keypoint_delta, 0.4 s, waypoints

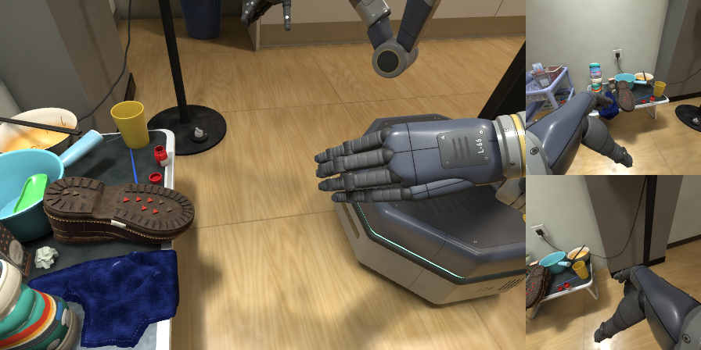R 18 298 839, -26 69 -67, -93 0 37, 96, tips 15 -12 123, 21 106 124, 4 106 125, -13 107 122, -28 104 102. L 137 265 287, -32 79 53, 94 20 27, 96, tips 15 12 123, 21 -106 124, 4 -106 125, -13 -107 122, -28 -104 102. Camera 794, 2 71 70, 100 -3 0

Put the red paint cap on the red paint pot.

R500597500500500500500500500 L500597499501499500501499500
